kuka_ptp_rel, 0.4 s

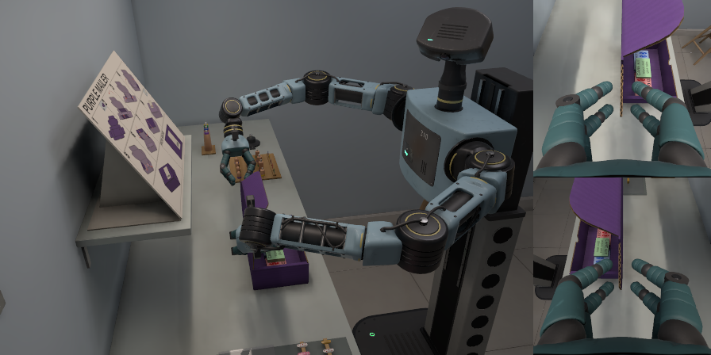R joints 97 41 -104 62 143 -72 10, 591 -161 955, -1 71 -71, 100 1 0, 24, tips 19 -20 131, 19 20 131, -19 20 131, -19 -20 131. L joints 82 40 -80 65 125 -74 19, 589 136 939, 0 -71 -71, -100 0 0, 24, tips 19 20 131, 19 -20 131, -19 -20 131, -19 20 131. Torso joints 629. Base. Camera 665 1026 1620, -11 -87 -49, -99 15 -4

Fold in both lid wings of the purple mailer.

R: PTP_REL {A1 -2.75, A2 -0.61, A3 2.13, A4 0.19, A5 -1.99, A6 1.32, A7 0.36}
R: GRIP(24.3)
L: PTP_REL {A1 -0.57, A2 -0.09, A3 -0.10, A4 -0.18, A5 -0.06, A6 0.41, A7 -0.50}
L: GRIP(23.9)
SET_torso({t1 5.7})
